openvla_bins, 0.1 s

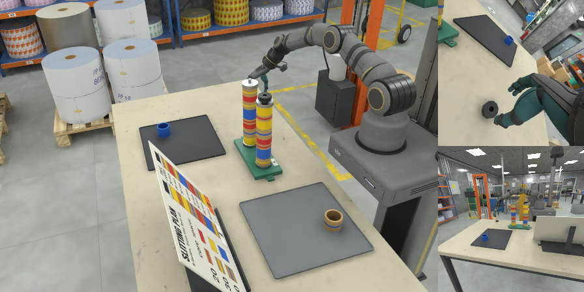R 159 -230 1613, 6 81 58, -100 7 1, 55, tips 12 6 105, 18 73 105, 3 73 105. Base. Camera 1646, -5 -81 -59

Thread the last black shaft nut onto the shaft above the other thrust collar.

128 128 128 128 128 128 173 128 128 128 128 128 128 128 128 128 128 128 128
